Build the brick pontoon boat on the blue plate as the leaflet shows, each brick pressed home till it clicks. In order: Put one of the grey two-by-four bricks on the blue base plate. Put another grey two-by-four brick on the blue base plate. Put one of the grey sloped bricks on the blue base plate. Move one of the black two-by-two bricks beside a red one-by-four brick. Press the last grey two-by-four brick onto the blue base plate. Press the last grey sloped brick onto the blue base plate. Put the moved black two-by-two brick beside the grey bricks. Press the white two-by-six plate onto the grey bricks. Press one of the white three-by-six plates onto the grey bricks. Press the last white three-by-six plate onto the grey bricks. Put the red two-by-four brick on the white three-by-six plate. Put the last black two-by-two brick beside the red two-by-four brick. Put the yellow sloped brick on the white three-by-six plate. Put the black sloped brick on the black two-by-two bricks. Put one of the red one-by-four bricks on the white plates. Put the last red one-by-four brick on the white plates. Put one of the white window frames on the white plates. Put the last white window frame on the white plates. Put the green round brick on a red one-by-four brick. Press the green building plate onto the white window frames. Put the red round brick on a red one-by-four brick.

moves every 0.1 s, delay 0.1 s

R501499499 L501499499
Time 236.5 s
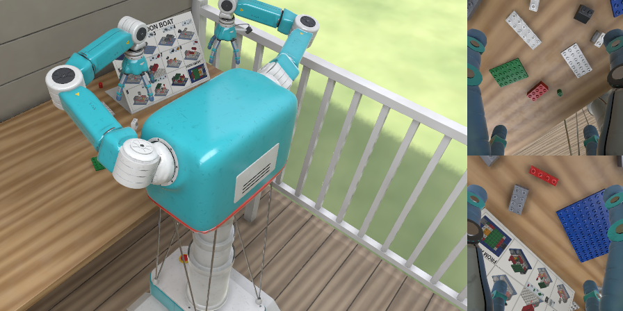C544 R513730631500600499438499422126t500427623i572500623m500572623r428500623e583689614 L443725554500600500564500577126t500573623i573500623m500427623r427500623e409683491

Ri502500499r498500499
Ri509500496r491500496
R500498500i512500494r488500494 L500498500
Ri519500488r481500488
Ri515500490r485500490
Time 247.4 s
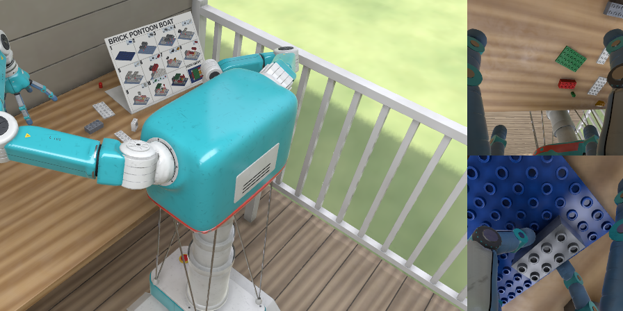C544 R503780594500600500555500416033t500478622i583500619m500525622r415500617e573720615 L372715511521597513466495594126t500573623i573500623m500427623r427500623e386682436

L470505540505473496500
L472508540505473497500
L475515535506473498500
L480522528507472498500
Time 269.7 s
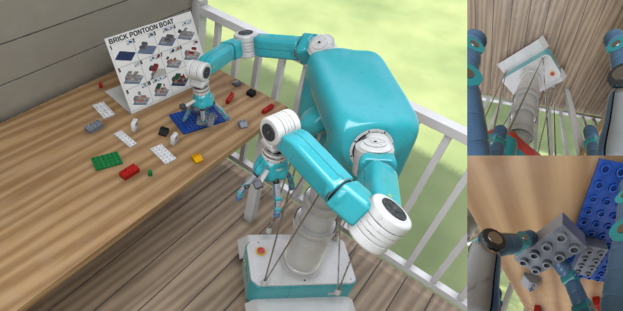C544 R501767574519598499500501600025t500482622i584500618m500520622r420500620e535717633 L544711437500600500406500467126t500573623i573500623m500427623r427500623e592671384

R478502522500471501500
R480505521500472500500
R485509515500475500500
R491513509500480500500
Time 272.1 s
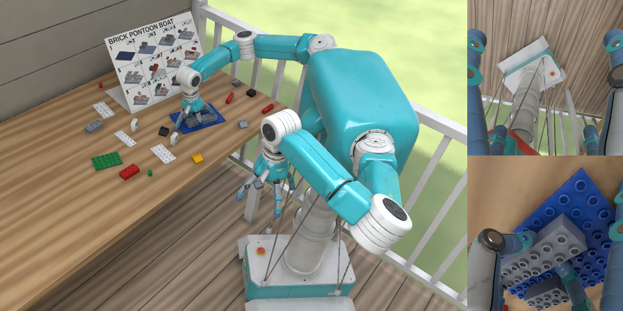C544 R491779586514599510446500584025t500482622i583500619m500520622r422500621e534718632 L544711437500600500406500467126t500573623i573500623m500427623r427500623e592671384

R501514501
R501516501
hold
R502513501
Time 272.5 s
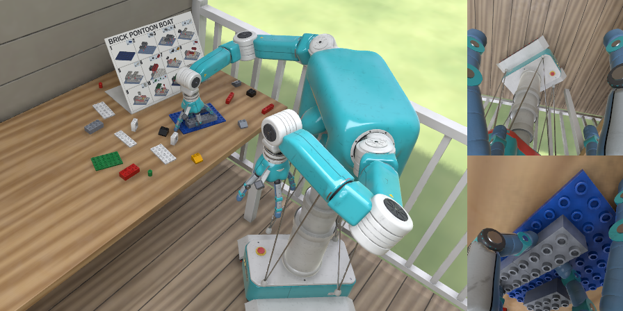C544 R491781586514599510446500584024t500482621i583500619m500520621r421500621e534718631 L545711437500600500406500467126t500573623i573500623m500427623r427500623e592671384

hold
hold
R501506501t500519489m500471483
R500500501t500507497m500489496r501500500
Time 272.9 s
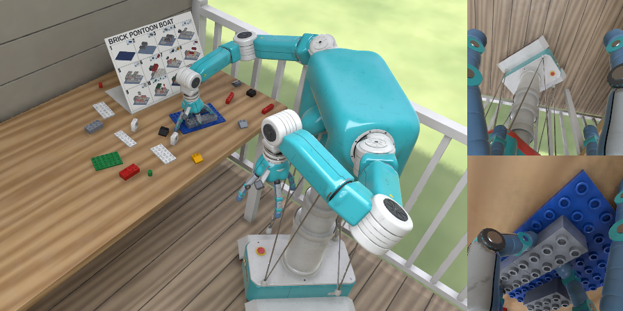C544 R491780586514599510446500584025t500482621i583500618m500520621r421500621e534718631 L545711437500600500406500467126t500573623i573500623m500427623r427500623e592671384

R500499500t500499500m500500501r499500500
Rt500499500m500502500
R501500500t500498500m500502500
hold
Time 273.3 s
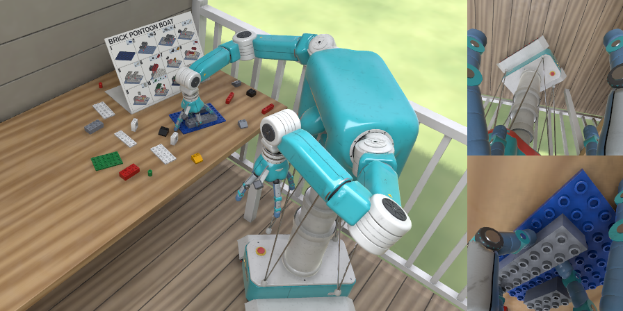C544 R491780586515598510446500584029t500480622i583500618m500523622r420500620e534718632 L544711437500600500406500467126t500573623i573500623m500427623r427500623e592671384

Rr498500499
hold
R500497500t500496500i501500499m500503500
R500488500t500484501i507500495m500513501r494500496
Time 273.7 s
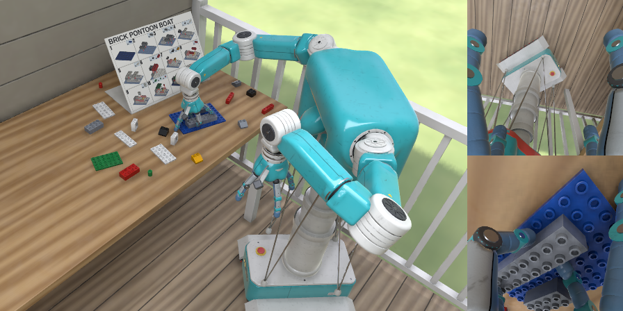C544 R491780586515598510446500584031t500479622i583500618m500523622r419500620e534718632 L544711437500600500406500467126t500573623i573500623m500427623r427500623e592671384

R500478500499502500500t500476501i510500493m500522501r490500492
R498473498498509500500t500475501m500525501r490500493e500494503
R495472495497518501500i507500494
R490476491496523501500
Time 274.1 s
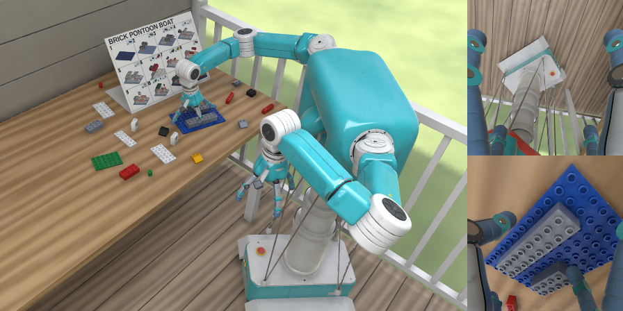C544 R490771585515599506454502589078t500453623i592500612m500545624r412500615e534715633 L544711437500600500406500467126t500573623i573500623m500427623r427500623e592671384

R485481487496526502500i503500497r497500497
R482487484496527502500i502500498r497500497
R480491483496527503500r497500497
R479494482496526504500r496500497
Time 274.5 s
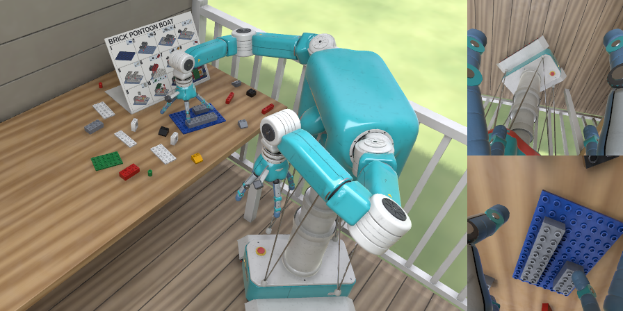C544 R483765579513599495491507599089t500449623i595500609m500551623r409500613e532714630 L544711437500600500406500467126t500573623i573500623m500427623r427500623e592671384

R478497482496526504500
R479499482497526504500
R479499481497527504500r497500497
R479499482498527505500r497500497
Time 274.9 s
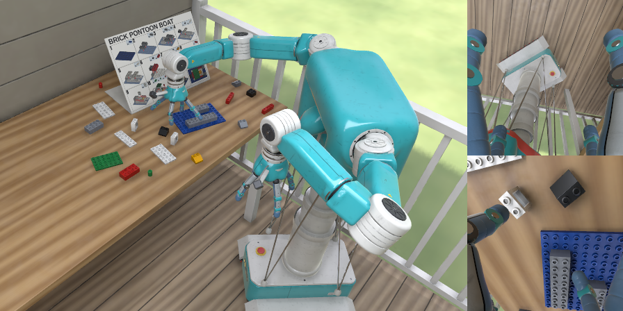C544 R473764571504599486530512595089t500449623i596500609m500551623r406500611e529714623 L544711437500600500406500467126t500573623i573500623m500427623r427500623e592671384

R480500482498526505500
R480502481499526506500r498500498
R480504482499526506500
R485508486500524505500
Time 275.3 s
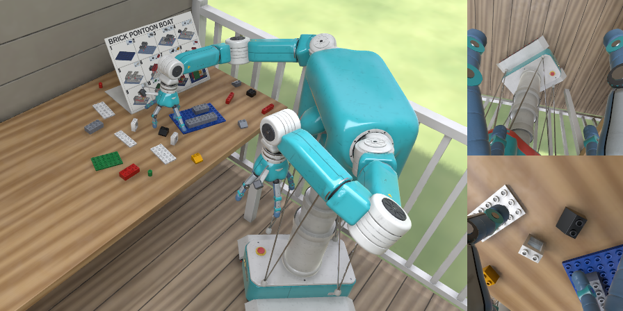C544 R464765562491598485563518575089t500449623i596500609m500551623r407500611e527715616 L544711437500600500406500467126t500573623i573500623m500427623r427500623e592671384

R492511492500521504500r498500498
R497508496500513503500
Rr498500498
Rr498500498
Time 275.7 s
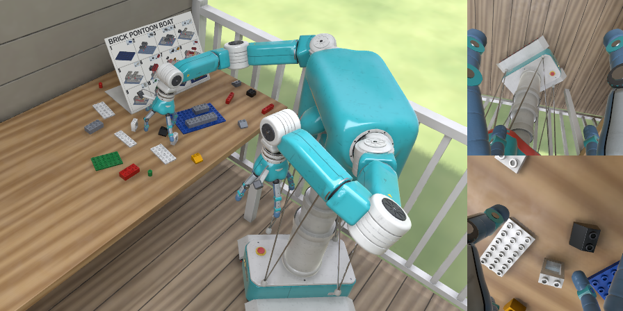C544 R460769559483598488579521557089t500449623i596500609m500551623r409500613e526717611 L544711437500600500406500467126t500573623i573500623m500427623r427500623e592671384

Rr498500498
R501500501
R501505502
R502511502r496500497
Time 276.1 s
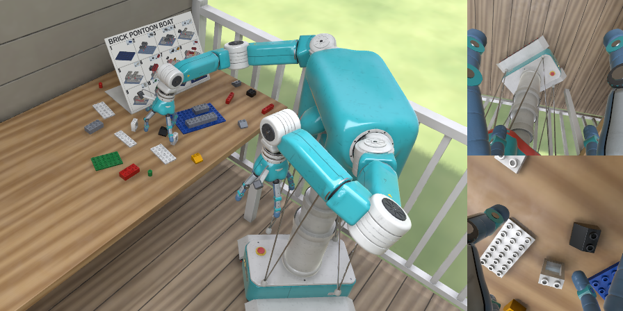C544 R460769559483598488579521557089t500449623i596500609m500551623r410500614e526717611 L544711437500600500406500467126t500573623i573500623m500427623r427500623e592671384

R503515501
R502517501
R502516501r497500497
R500512501500499500500r497500497
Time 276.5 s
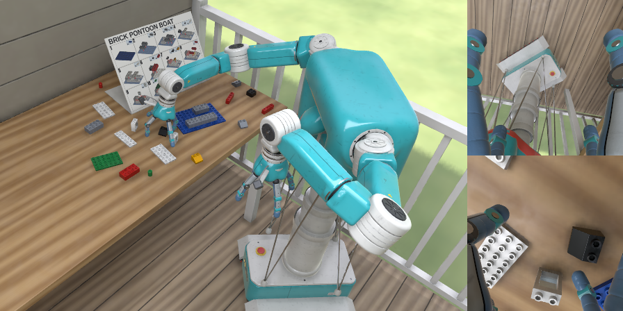C544 R461777560483598488579521557089t500449623i596500609m500551623r407500611e527721611 L544711437500600500406500467126t500573623i573500623m500427623r427500623e592671384

R496506502r497500497
R493501503
R490498503
R490497503
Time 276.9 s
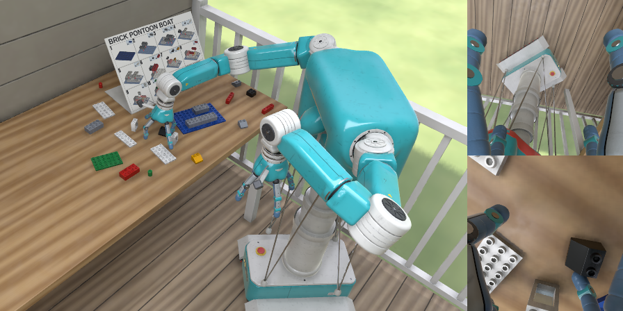C544 R458779561483598488579521558089t500449623i596500609m500551623r407500611e527721609 L544711437500600500406500467126t500573623i573500623m500427623r427500623e592671384

R490498503
R490499503
R489498503
R489498504
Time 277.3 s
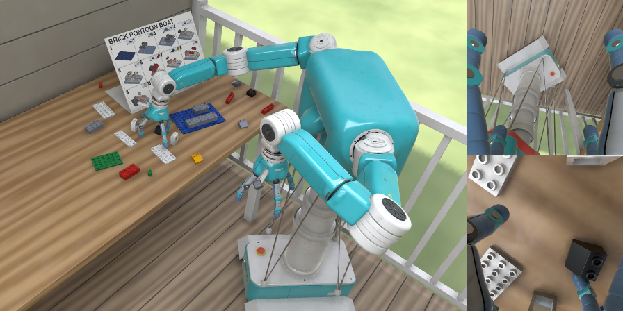C544 R453779562483598488579521558089t500449623i596500609m500551623r407500611e525719603 L544711437500600500406500467126t500573623i573500623m500427623r427500623e592671384

R490499503
R492496503
R498488501500500500500
R503479500
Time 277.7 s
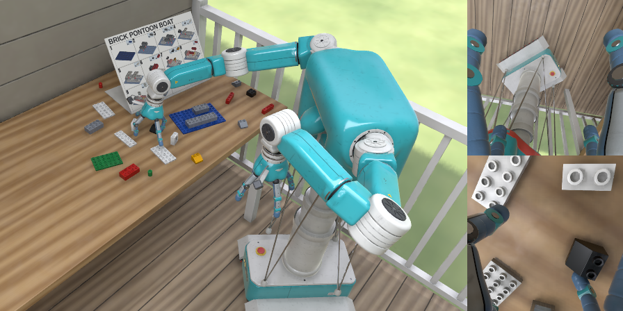C544 R449778563483598488579521558089t500449623i596500609m500551623r407500611e524717600 L544711437500600500406500467126t500573623i573500623m500427623r427500623e592671384

R503475500
R502476500
R501485500
R501494500
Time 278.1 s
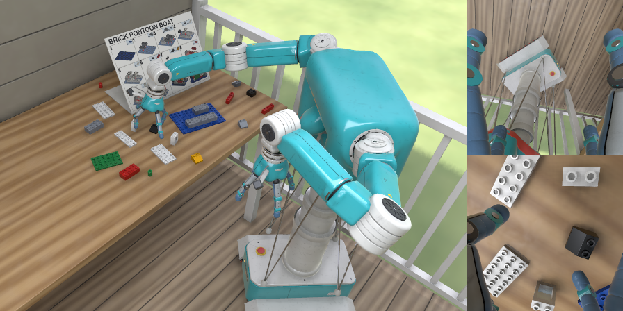C544 R450769563483598488579521558089t500449623i596500609m500551623r407500611e524713603 L544711437500600500406500467126t500573623i573500623m500427623r427500623e592671384

hold
hold
R502489501t500504500m500496500r497500497
R504479504t500512500m500489500
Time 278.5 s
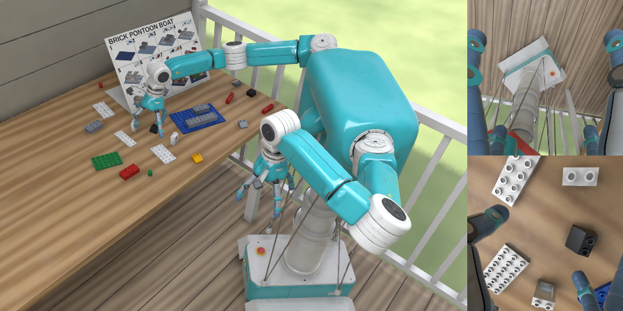C544 R450769563483598488579521558089t500449623i596500609m500551623r407500611e524713603 L544711437500600500406500467126t500573623i573500623m500427623r427500623e592671384

R513476516499500499500t500511500m500489500
R522480528499499498500t500509500m500488500e510502542
R529488537500499497500t500511500m500488500e515506548
R532494540500499497500t500503500m500497500e518506548
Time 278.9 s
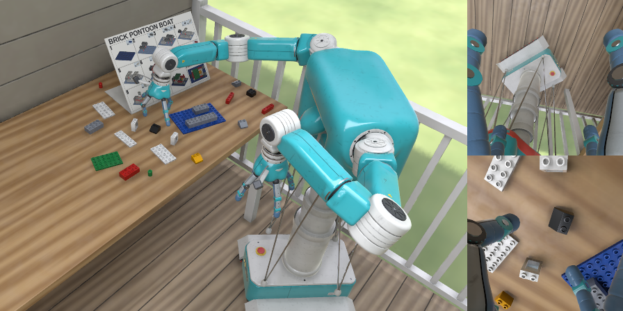C544 R457760572485598487579520558065t500461623i596500609m500539624r407500612e526712614 L544711437500600500406500467126t500573623i573500623m500427623r427500623e592671384

R532497541500499497500t500509498i498500502m500487497r498500498
R532498541499499496500t500503500i501500500m500496500r497500497
R533499541499499496500t500508498i499500501m500488497r497500497
R532499540500499497500t500517494i496500503m500476490r499500499
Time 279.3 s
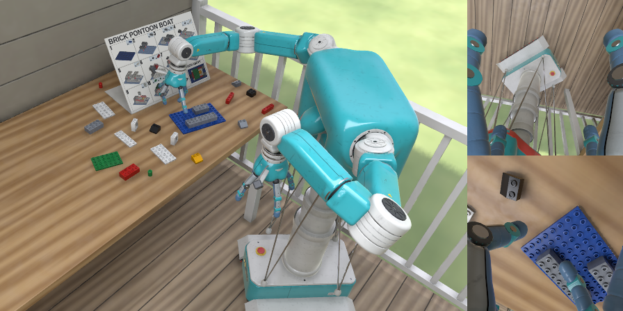C544 R473759592490599487579516560046t500470622i596500609m500529622r408500612e538713640 L544711437500600500406500467126t500573623i573500623m500427623r427500623e592671384

R532498540500498497500t500502500i500500499m500496499r496500496
R532499541500498496500t500495502i502500498m500508503
R532499541500499496500t500491504i503500498
R532498540499499497500
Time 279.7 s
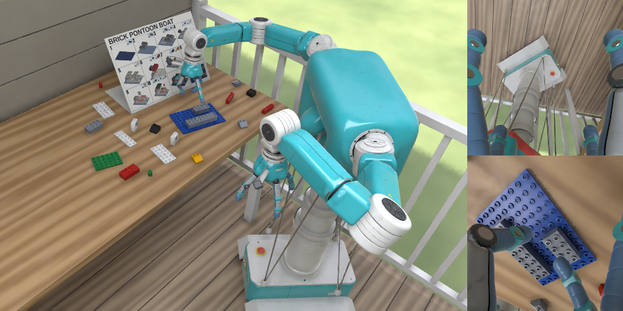C544 R485759607494599487578513561038t500473622i592500612m500524622r408500612e548711651 L544711437500600500406500467126t500573623i573500623m500427623r427500623e592671384

R532498540499499497500i503500497
R532499541500499497500i503500497
R532499541500499496500
R532499541500499496500i502500498
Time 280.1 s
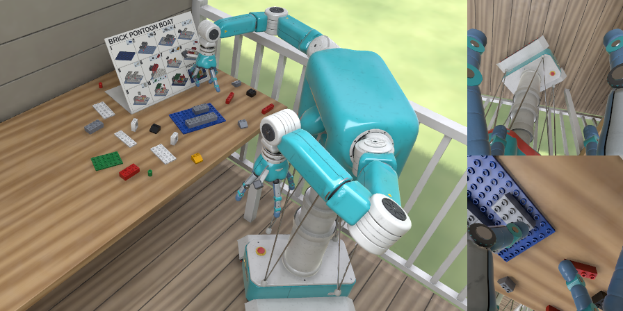C544 R499759625499599486578510562046t500470623i595500610m500529623r408500612e563705663 L544711437500600500406500467126t500573623i573500623m500427623r427500623e592671384

R532498541500498497500
R532498541500498497500
R532498541500499497500
R532499540500499497500
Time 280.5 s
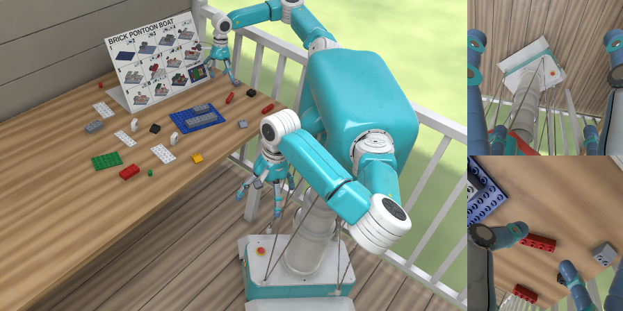C544 R513759643504599486577506564046t500470623i596500608m500530623r408500612e578694670 L544711437500600500406500467126t500573623i573500623m500427623r427500623e592671384

R532501540500499497500
R531504539500499497500
R527514534500499497500
R522523527500498496500
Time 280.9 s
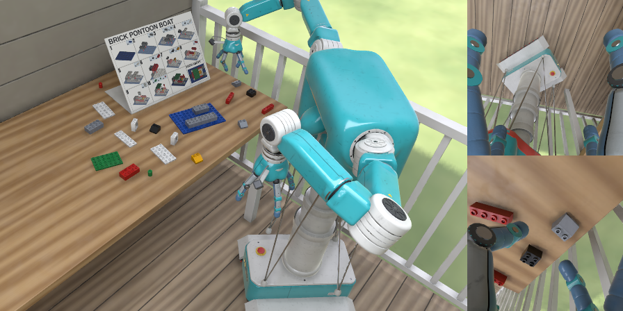C544 R527762661509599486576503565046t500470623i596500608m500530623r408500612e588678670 L544711437500600500406500467126t500573623i573500623m500427623r427500623e592671384

R512526516
R504522506500499498500
R501512500
hold
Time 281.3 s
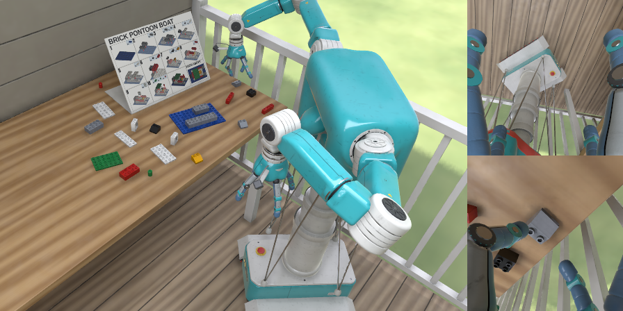C544 R530771665512598485575501566046t500470623i596500608m500530623r408500612e588683671 L544711437500600500406500467126t500573623i573500623m500427623r427500623e592671384

hold
hold
R502505495
R504511491500500499500
R504515493500501499500
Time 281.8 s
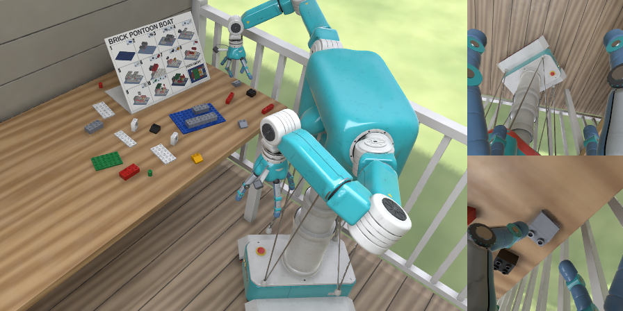C544 R531773664512598485575501566046t500470623i596500608m500530623r408500612e588686672 L544711437500600500406500467126t500573623i573500623m500427623r427500623e592671384

R502516496t500505500m500496500
R501514498m500495500
R501510499t500505500m500495500
R500505500t500505500m500495500
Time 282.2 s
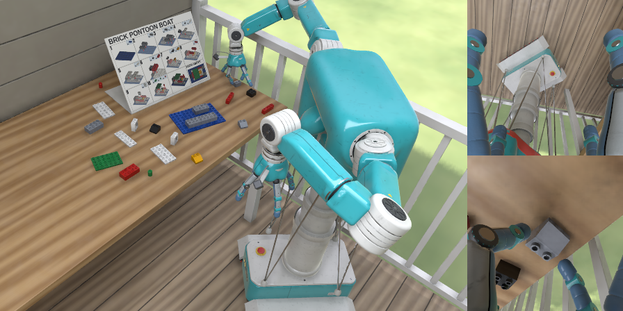C544 R532780662513598485575500566039t500474623i596500608m500526623r408500612e587691672 L544711437500600500406500467126t500573623i573500623m500427623r427500623e592671384

Rt500505500m500495500
Rt500505500m500495500
Rt500505500m500495500
Rt500502499m500498499
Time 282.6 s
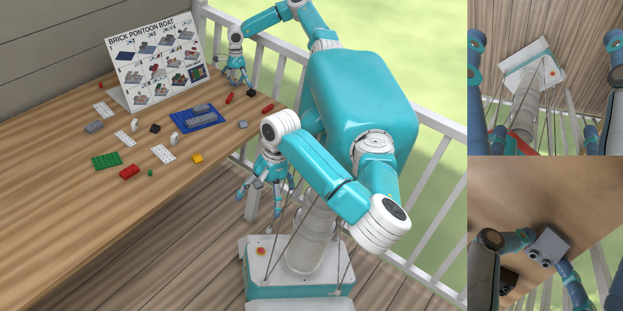C544 R531781662513598485575500566030t500479624i596500608m500522623r408500612e587691672 L544711437500600500406500467126t500573623i573500623m500427623r427500623e592671384

Rt500505497i498500502m500492496r497500497
Rt500508496i496500503m500487494r500500499
Rt500509496i495500504m500486494r503500502
R501497500t500512494i495500504m500483492r503500503
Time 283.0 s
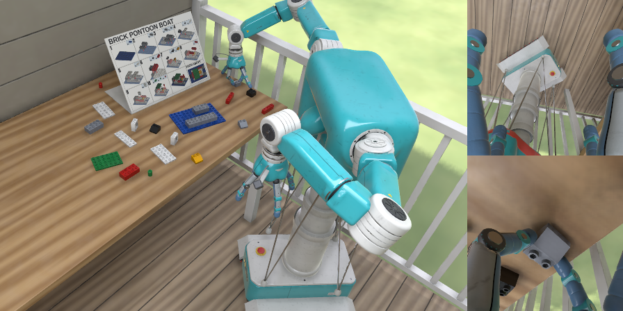C544 R531781662513598485575500566027t500480623i594500610m500521623r409500613e587691672 L544711437500600500406500467126t500573623i573500623m500427623r427500623e592671384

R501488500t500520489i495500504m500472484
R499478498500499500500t500527483i495500504m500464474r501500500
R493471488500493500500i494500504r502500501
R486469476500486500500i494500504m500464473r504500503
